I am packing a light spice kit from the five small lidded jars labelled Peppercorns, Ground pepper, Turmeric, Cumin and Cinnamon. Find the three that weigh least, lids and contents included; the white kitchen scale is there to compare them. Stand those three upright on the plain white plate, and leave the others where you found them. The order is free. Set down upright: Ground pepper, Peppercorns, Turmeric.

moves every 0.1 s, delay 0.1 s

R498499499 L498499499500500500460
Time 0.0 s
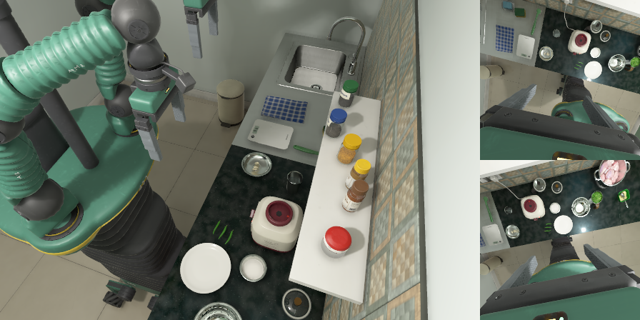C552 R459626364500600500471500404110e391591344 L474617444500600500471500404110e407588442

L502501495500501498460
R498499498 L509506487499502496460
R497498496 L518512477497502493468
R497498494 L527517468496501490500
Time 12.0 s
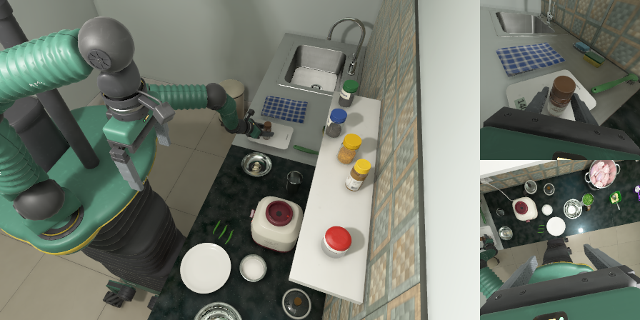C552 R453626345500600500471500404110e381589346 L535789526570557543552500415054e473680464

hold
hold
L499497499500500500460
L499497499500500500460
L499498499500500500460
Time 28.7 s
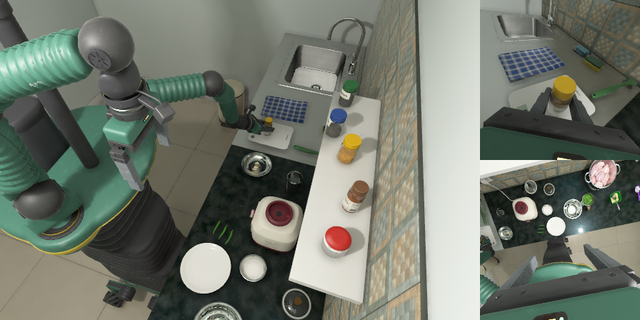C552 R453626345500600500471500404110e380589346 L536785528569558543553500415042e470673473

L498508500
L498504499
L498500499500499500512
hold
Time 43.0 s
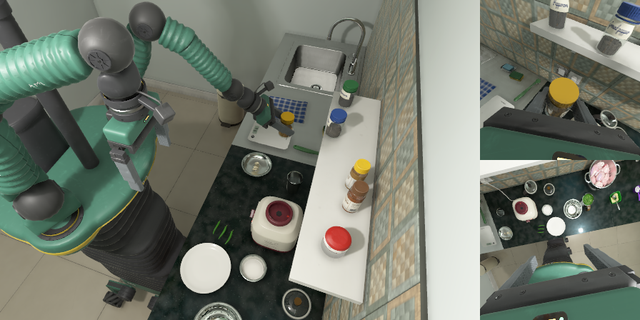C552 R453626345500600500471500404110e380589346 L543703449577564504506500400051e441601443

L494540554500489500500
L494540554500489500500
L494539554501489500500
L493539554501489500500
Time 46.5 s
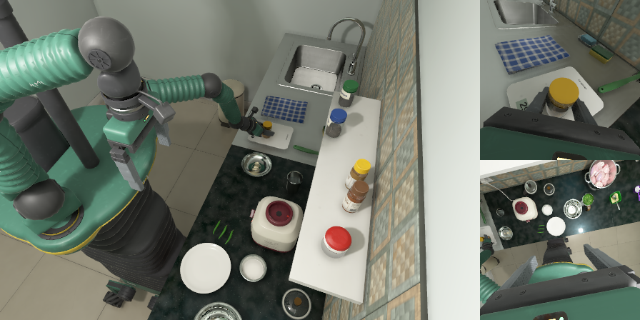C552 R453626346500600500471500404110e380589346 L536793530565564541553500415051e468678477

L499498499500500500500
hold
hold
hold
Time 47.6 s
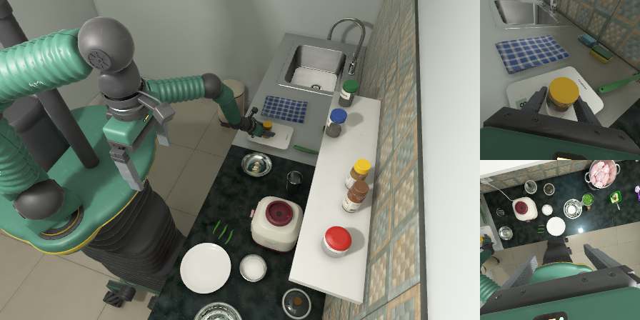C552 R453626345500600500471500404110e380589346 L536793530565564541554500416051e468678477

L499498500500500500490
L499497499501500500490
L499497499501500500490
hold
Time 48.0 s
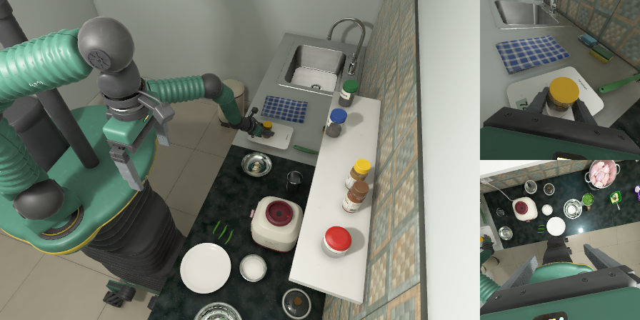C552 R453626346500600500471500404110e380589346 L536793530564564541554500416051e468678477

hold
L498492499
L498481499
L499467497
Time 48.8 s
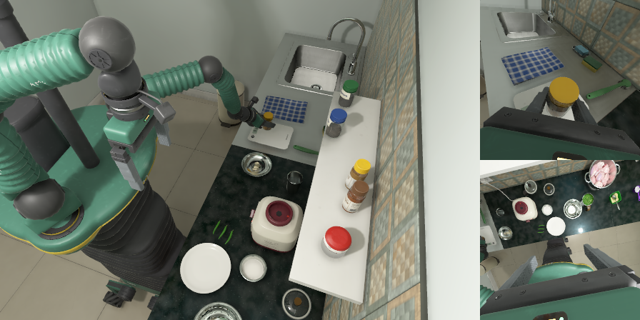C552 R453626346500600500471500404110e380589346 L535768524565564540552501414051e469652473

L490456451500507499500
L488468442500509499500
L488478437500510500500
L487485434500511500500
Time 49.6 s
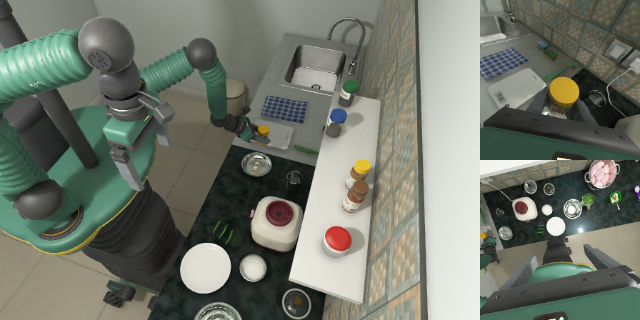C552 R453626345500600500471500404110e381589346 L525750473574564518523500403051e467629452

L484492432500515500500
L484493433500515500500
L483493432499516500500
L481494432499516500500
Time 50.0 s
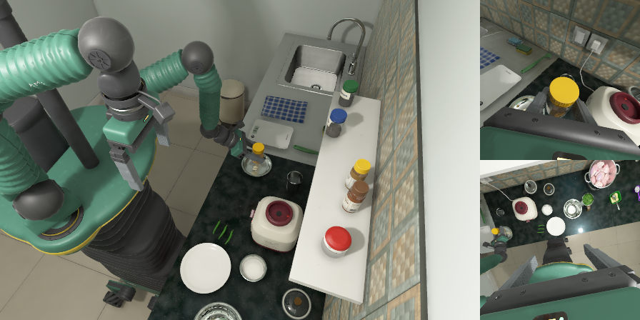C552 R453626345500600500471500404110e381589346 L519748444576564501501500400051e466626440

L480495433500517500500
L479496434500517499500
L478497434500517499500
L477498434500517500500
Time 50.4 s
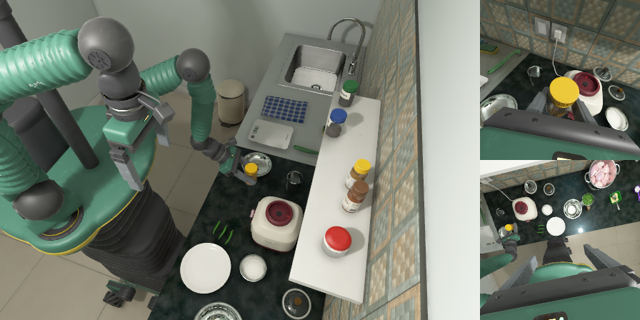C552 R453626345500600500471500404110e381589346 L510747415575564482476501403051e464625429

L476499435500518500500
L475500435499518500500
L473501436499517500500
L472502437500517500500
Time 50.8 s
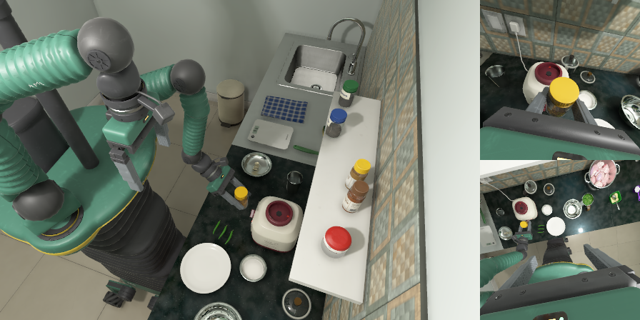C552 R452626345500600500471500404110e381589346 L500748387568564464452500412051e461626417

L470503438500517500500
L469505439500516501500
L468507440500516501500
L468513443500515500500
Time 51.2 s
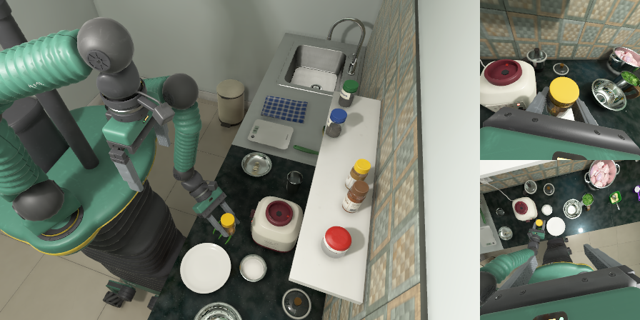C552 R452626345500600500471500404110e381589346 L488750360557565449433500426051e457629405

L470523449499513500500
L477538462499510500500
L486552478500506500500
L493558491500503500500
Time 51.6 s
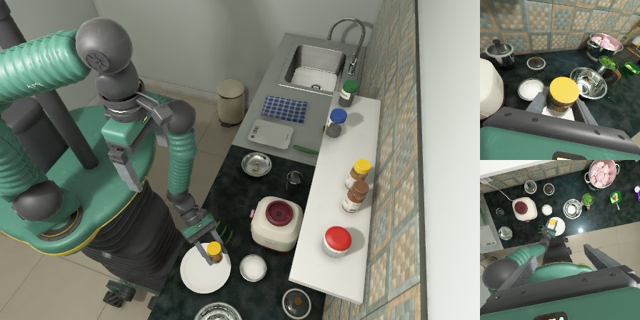C552 R452626345500600500471500404110e381589346 L478767343549564441422500437051e457646394

L498558500
L500549504
L500536504
L499521503
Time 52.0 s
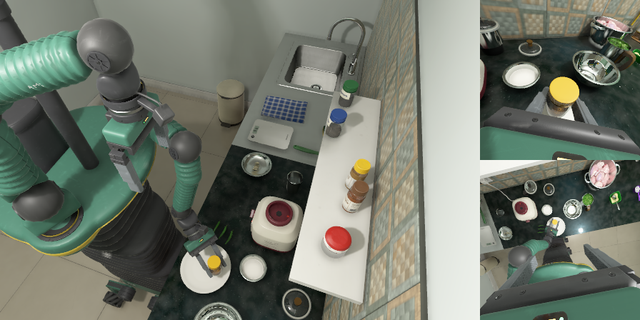C552 R453626345500600500471500404110e380589346 L478786342548564440422500438051e458664391

L499508503
hold
hold
hold
hold
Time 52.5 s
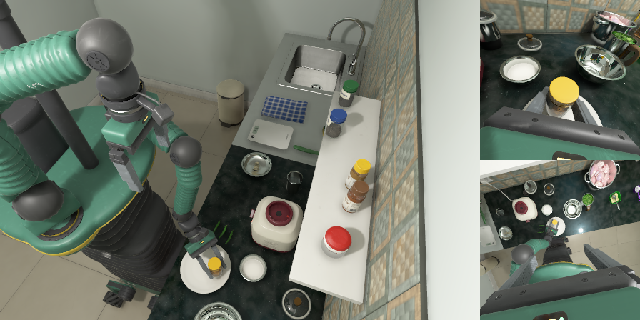C552 R452626345500600500471500404110e380589346 L478790342548564440422500438051e458670391

hold
L500499502
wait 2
L499498502
hold
L499499501
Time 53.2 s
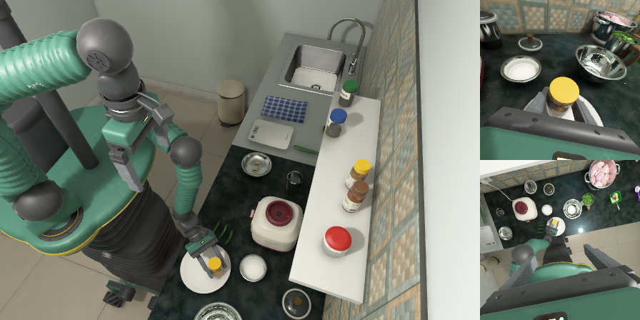C552 R452626345500600500471500404110e380589346 L478791343548564440422500438051e458670392

L499504501
L499509501
L499510501
L499509501
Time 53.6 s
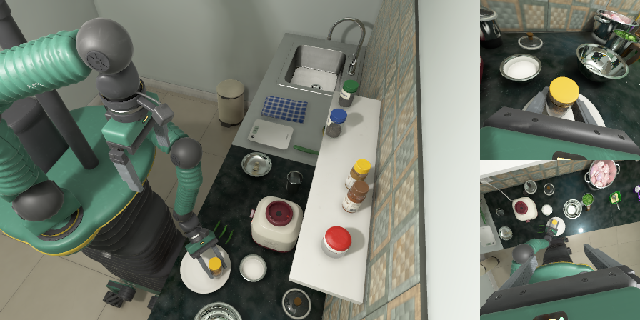C552 R452626345500600500471500404110e380589346 L478794343548564440422500438051e458674392

L499504501
L499500501500500500510
hold
hold
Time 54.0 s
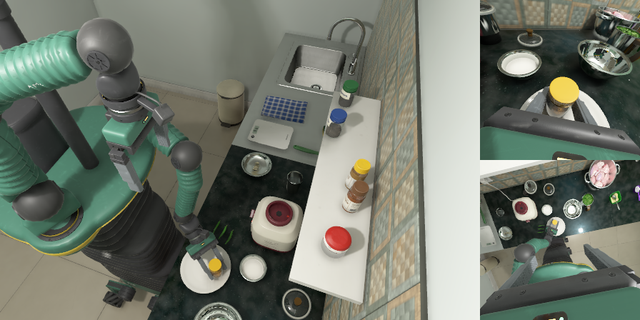C552 R452626345500600500471500404110e380589346 L478796343548564440422500438059e458675392

hold
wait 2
L499488501
L498475502
L497461503
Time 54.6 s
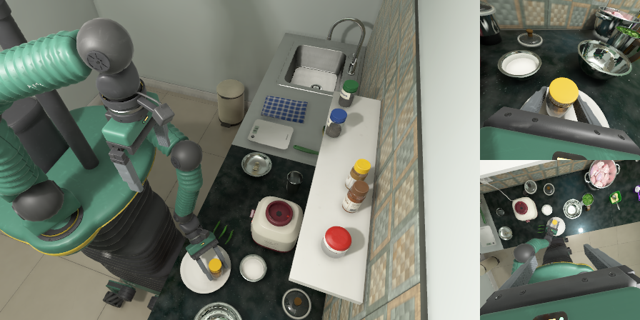C552 R452626345500600500471500404110e381589346 L478794343548564440422500438061e458673391

L498450504
L501442508500499500500
L506439514499497500500
L514442524499494500500
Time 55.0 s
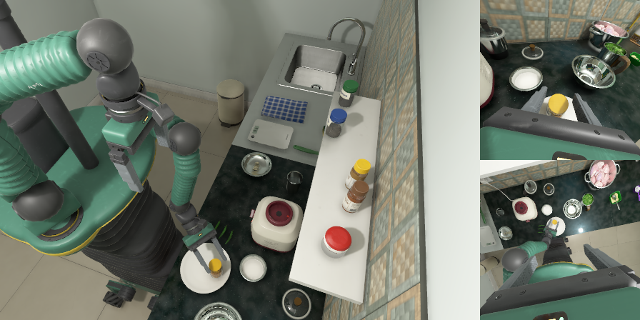C552 R452626345500600500471500404110e380589346 L477774345548565441422500437061e458654393

L523448533499491499500
L529455540499489499500
L532459544499488499500
L534461546499488499500
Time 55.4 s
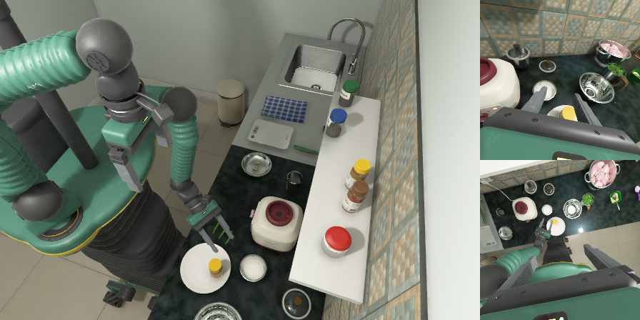C552 R452626345500600500471500404110e381589346 L488750360556564447432500427061e457627407

L534461546499488499500
L534462545500489499500
L533462544500488499500
L533461544499487498500
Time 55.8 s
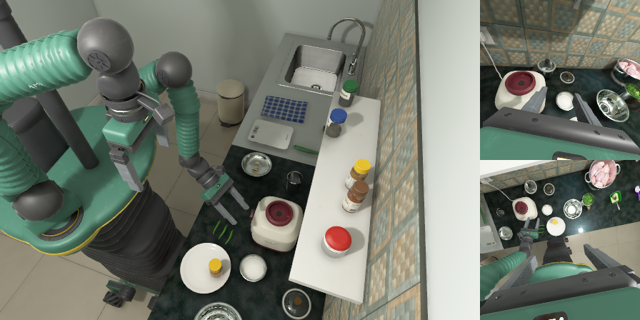C552 R452626345500600500471500404110e381589346 L501736377564563456443500418061e453616418

L533461545499487498508
L532461546500486499500
L531461546500486499500
L530461545500486499500
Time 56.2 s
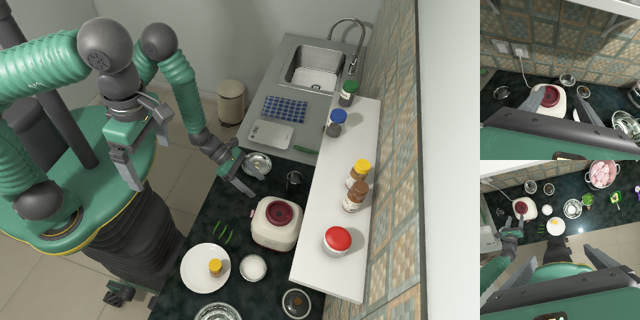C552 R452626345500600500471500404110e381589346 L515720396573561469460500408069e444604430

L531461546500486499500
L531461545500487498500
L531461545500488498500
L531461545500489499500
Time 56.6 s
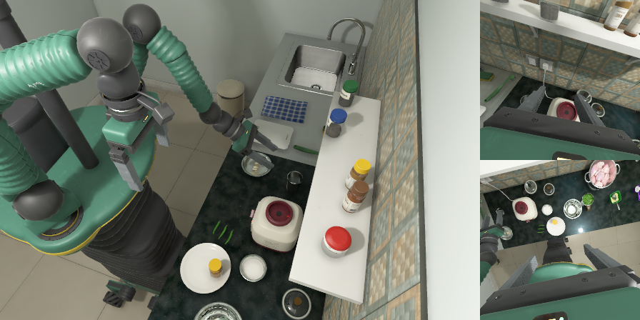C552 R452626345500600500471500404110e381589346 L529704416578560483479500402069e434597436

L531461545500489499500
L531461544500489498500
L532462544500490498500
L536462541500491499500
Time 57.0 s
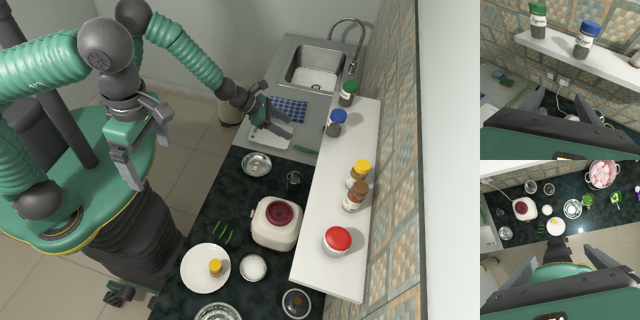C552 R452626345500600500471500404110e381589346 L544686438581558498497500400069e430594441

L539464538501492499500
L542469530501493499500
L542474521500494499500
L535481512
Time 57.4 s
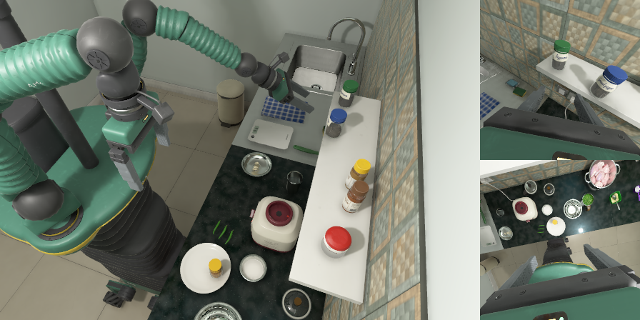C552 R452626345500600500471500404110e381589346 L560673451581558506507500400069e435597442

L525487506
L512493502
hold
hold
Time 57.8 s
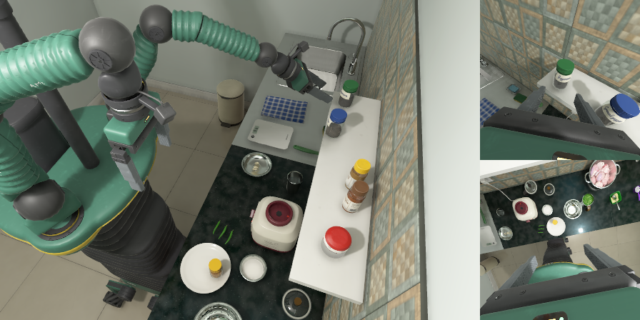C552 R453626345500600500471500404110e380589346 L572668456581558508510500401069e442601443

L497497498
L500498498
L508500499
L518503501
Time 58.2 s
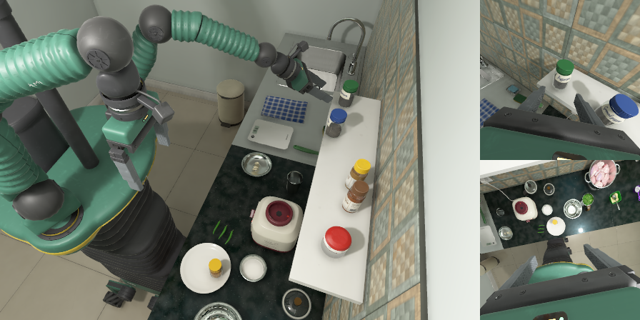C552 R452626345500600500471500404110e380589346 L572668455581557508510500401069e444602443

L530506503
L538507504
L540508504
L537507504
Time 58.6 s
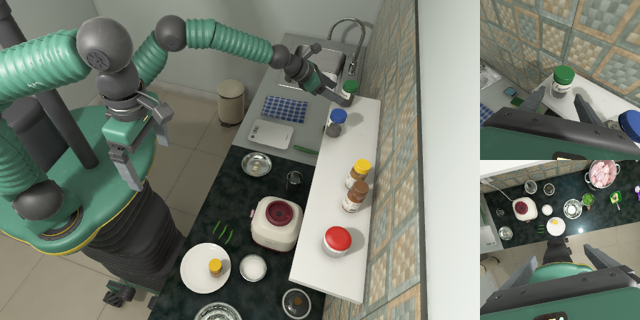C552 R453626345500600500471500404110e380589346 L586671457581558508510500401069e457614444

L528505502
L518502501
L507499500
L500497500
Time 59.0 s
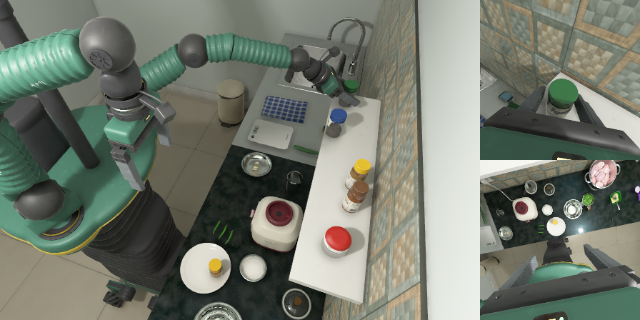C552 R453626346500600500471500404110e380589347 L598674458581558508510500401069e464624445

hold
hold
hold
L499498499500500500460
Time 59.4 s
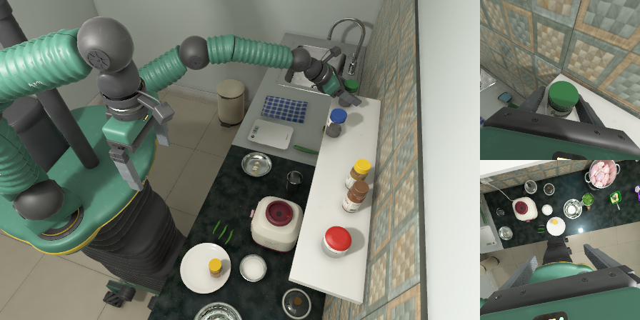C552 R452626345500600500471500404110e380589346 L598674458581557508510500401069e464624446

L499499499500500500460
L498499499500500499460
L497498499500500500490
L498499499500500500490
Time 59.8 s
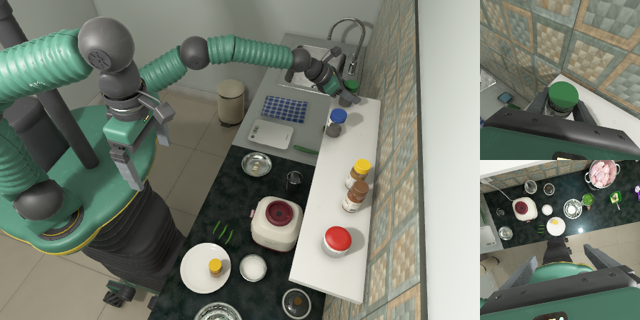C552 R453626345500600500471500404110e380589346 L598674458582557508510500401050e464624446

L499498499500500500490
hold
hold
hold
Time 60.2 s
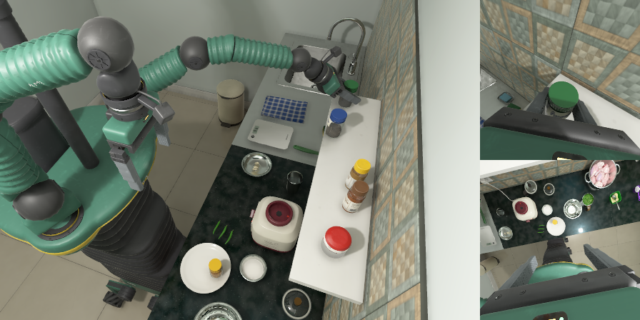C552 R453626345500600500471500404110e380589346 L598674458581558508510500401050e465624446

hold
hold
hold
L496498498
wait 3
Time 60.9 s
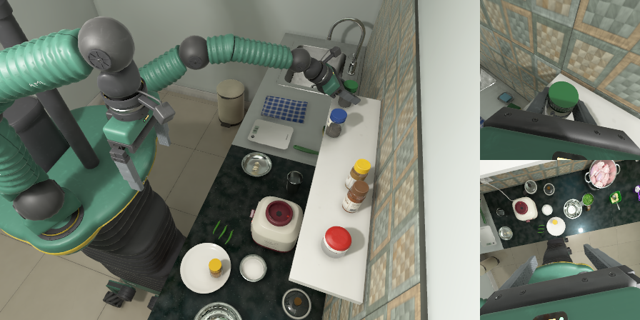C552 R453626345500600500471500404110e380589346 L598674458581558508510500401050e464623445

L497496499
L493489498
L487482498
L469483496
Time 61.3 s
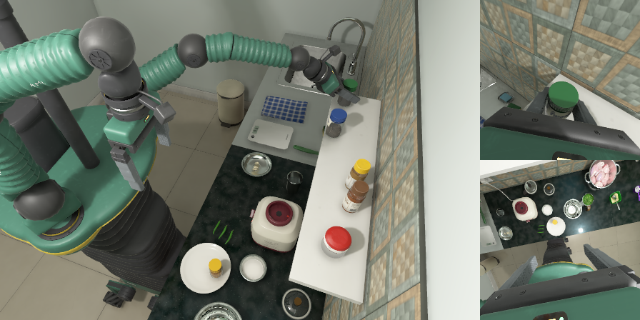C552 R453626346500600500471500404110e380589346 L596671458581557508510500401050e462620445

L451489495501499500500
L439498499
L437507505500498500500
L445522516500497501500
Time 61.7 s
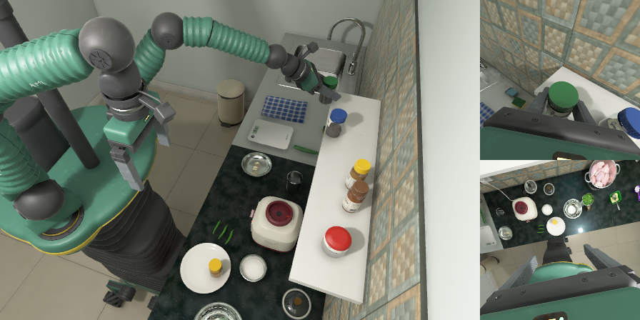C552 R452626345500600500471500404110e380589346 L576669457582556510511500401050e449606443

L456536526500495501500
L471545534500494501500
L481549539500493501500
L484550540500493501500
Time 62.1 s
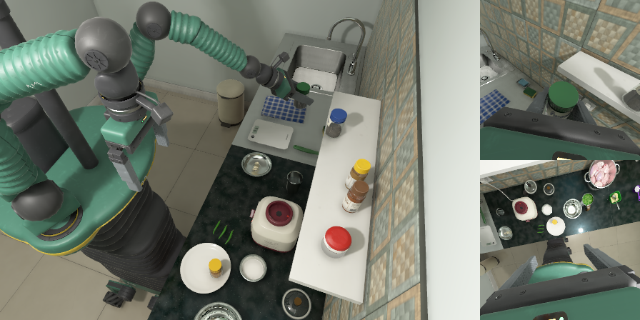C552 R452626345500600500471500404110e381589346 L559688471580557517520500402050e443602447

L484549540500493500500
L484548540500493500500
L483548539500493500500
L483548538500493500500
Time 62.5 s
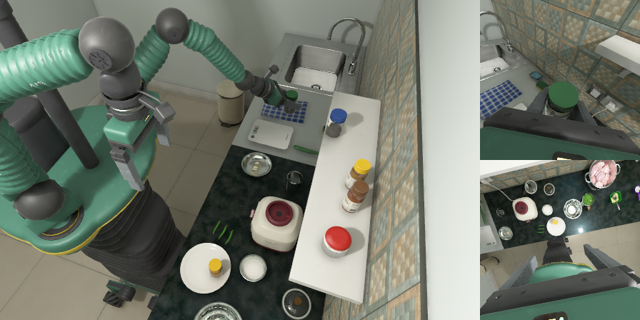C552 R453626346500600500471500404110e380589346 L553710488578557525530500405050e452610455

L484548538500493500500
L484548538500493500500
L484548538500492500500
L484548539501492500500
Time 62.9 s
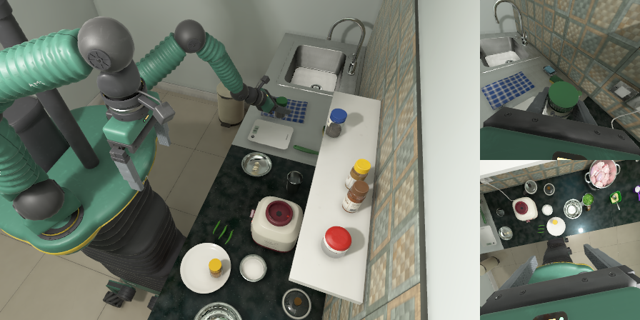C552 R453626346500600500471500404110e380589346 L547732505575558533540500408050e461624464

L483548539501493500500
L484548537500493499500
L485549535500494499500
L487552531500495500500
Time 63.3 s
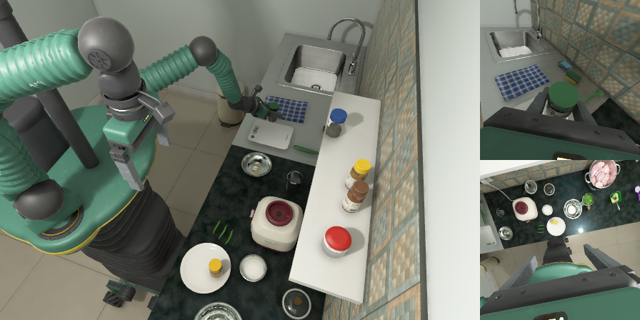C552 R453626346500600500471500404110e380589346 L541751520572557539548500412050e466638471

L489555525500495500500
L492554517
L494550509500498500500
L496539503
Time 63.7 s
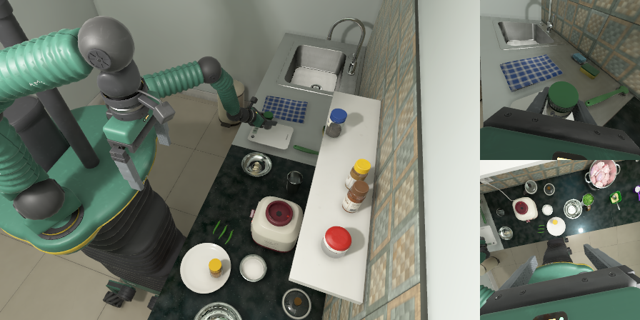C552 R453626346500600500471500404110e380589346 L537778530570557543553499415050e468667479

L498526499
L499512499
hold
hold
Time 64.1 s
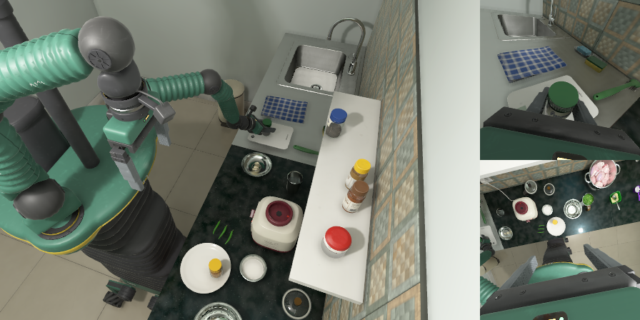C552 R453626345500600500471500404110e380589346 L537786530570557544553500415050e467675479

hold
hold
hold
L500497499
hold
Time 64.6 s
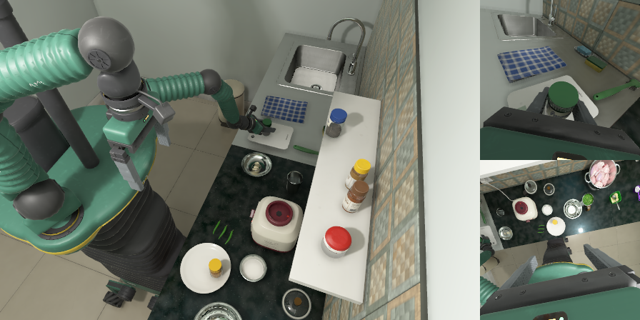C552 R453626345500600500471500404110e380589346 L537786530569557544553500415050e467675479

hold
hold
L499504500
L498510500
L498511499501500500500
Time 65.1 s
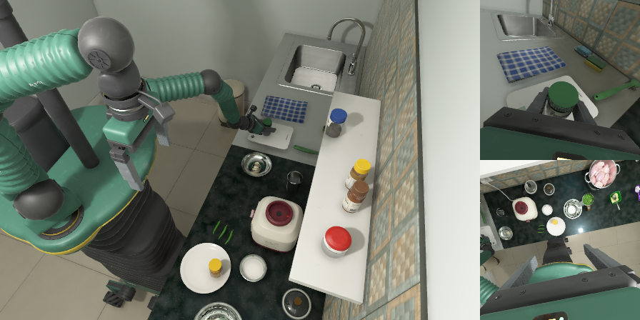C552 R453626345500600500471500404110e380589346 L538788530569557544553500415050e467678479

L498508499
L498504499
L498499499500500500513
hold
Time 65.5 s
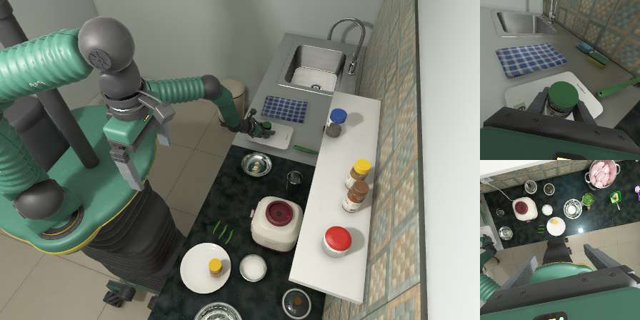C552 R453626345500600500471500404110e380589346 L537792530569557544553500415050e467681478

L499498499
hold
hold
hold
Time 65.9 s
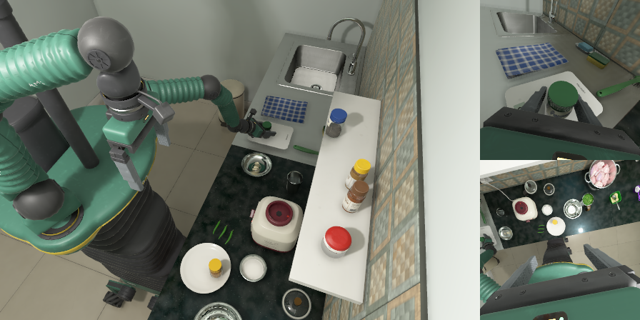C552 R453626345500600500471500404110e380589346 L537792530569557544553500415063e467681478

hold
hold
hold
hold
L499498500500500500460
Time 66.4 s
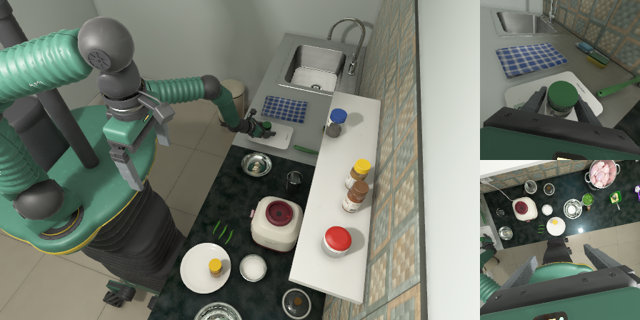C552 R453626345500600500471500404110e380589346 L537792530569557544553500415063e467681478

L499498500500500500460
L499498499500500500460
L498498499500500500490
L498498499500500500490
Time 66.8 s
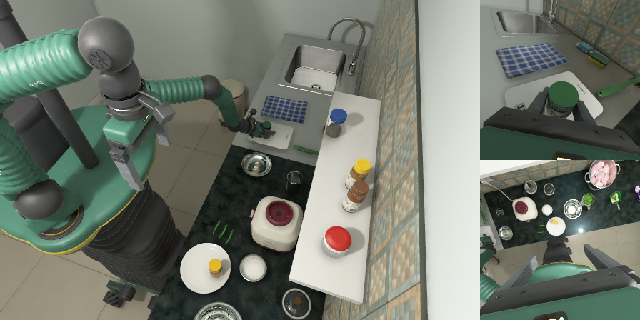C552 R453626345500600500471500404110e380589346 L537792530569557544553500415050e467681478

L499498500500500500490
hold
hold
L499492499
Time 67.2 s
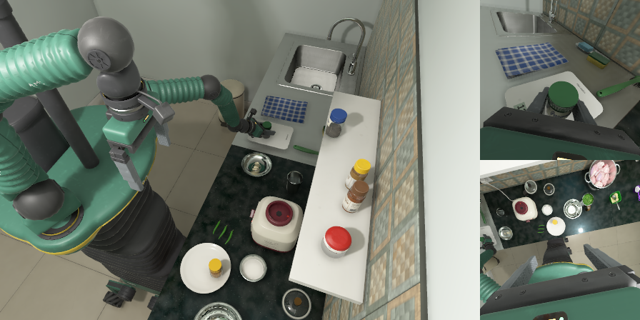C552 R453626345500600500471500404110e380589346 L537792530569557544553500415050e467681478

L498481499
L499466498
L498453495
L496445487500502500500
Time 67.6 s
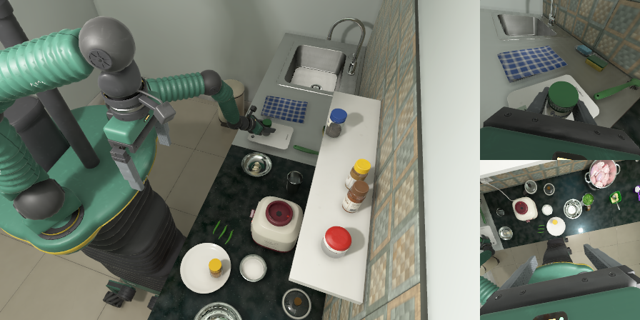C552 R453626346500600500471500404110e380589346 L537782530569557544553500415050e468668478

L494441476500503500500
L493446463500505499500
L491456451500507499500
L488467442500509500500
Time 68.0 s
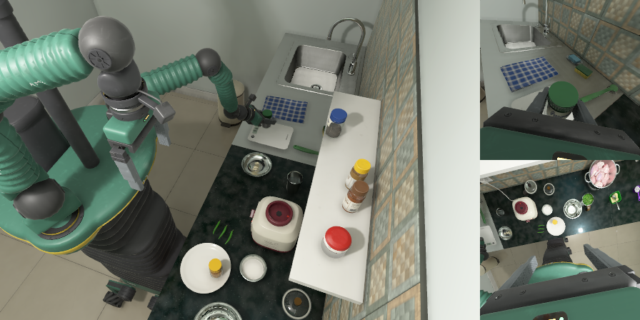C552 R453626346500600500471500404110e380589346 L535762521571557541550500413050e468649474

L487478437500510500500e498473479
L487486434500511500500e499482480
L487489433500512500500
L487490432500513499500
